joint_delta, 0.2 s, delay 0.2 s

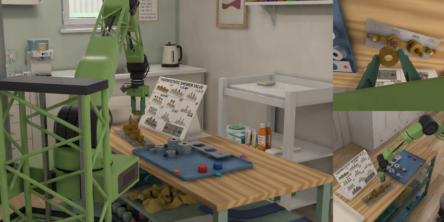R joints -13 53 82 0 46 -147, 971 209 138, 0 -1 -100, 35 94 -1, 47. Torso joints 726. Base. Camera -1179 -705 628, 92 33 -20, 34 -94 0

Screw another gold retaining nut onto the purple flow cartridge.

R491524482499488435490 B500500500
